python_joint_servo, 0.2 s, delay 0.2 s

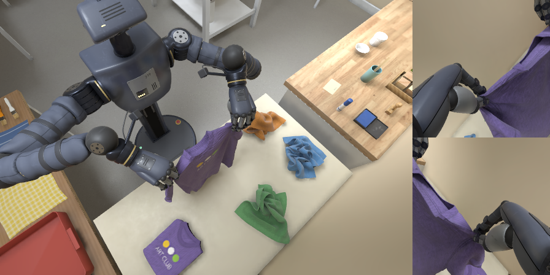R joints 120 56 -90 118 79 -58 47, 527 -129 1235, 31 18 -94, 84 41 35, 0, tips 16 39 125, 21 50 126, 7 50 126, -12 47 122, -28 49 109. L joints 75 38 -32 118 62 -93 34, 527 128 1234, 30 -19 -93, -84 41 -35, 0, tips 15 -39 125, 21 -49 125, 8 -50 127, -12 -47 121, -28 -49 109. Torso joints 699. Base. Camera 684 -140 1839, -29 26 -92, 63 78 2
right.servo_j([2.098, 0.969, -1.577, 2.062, 1.380, -1.018, 0.818])
right.gripper.move(0.000)
right.move_thumb(0.016, 0.039, 0.125)
right.move_index(0.021, 0.050, 0.126)
right.move_middle(0.007, 0.050, 0.126)
right.move_ring(-0.012, 0.047, 0.122)
right.move_little(-0.028, 0.049, 0.109)
left.servo_j([1.306, 0.658, -0.560, 2.062, 1.079, -1.622, 0.597])
left.gripper.move(0.000)
left.move_thumb(0.015, -0.039, 0.125)
left.move_index(0.021, -0.049, 0.125)
left.move_middle(0.008, -0.050, 0.127)
left.move_ring(-0.012, -0.047, 0.121)
left.move_little(-0.028, -0.049, 0.109)
torso.move(0.699)
base.move(0.000, 0.000, 0.000)

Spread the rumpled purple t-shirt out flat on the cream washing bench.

right.servo_j([2.110, 1.027, -1.498, 2.072, 1.668, -1.072, 0.690])
right.move_thumb(0.020, 0.076, 0.105)
right.move_index(0.019, 0.027, 0.115)
right.move_middle(0.005, 0.038, 0.120)
right.move_little(-0.028, 0.050, 0.109)
left.servo_j([1.315, 0.684, -0.455, 2.067, 1.334, -1.703, 0.612])
left.move_thumb(0.020, -0.078, 0.104)
left.move_index(0.018, -0.028, 0.115)
left.move_middle(0.005, -0.038, 0.120)
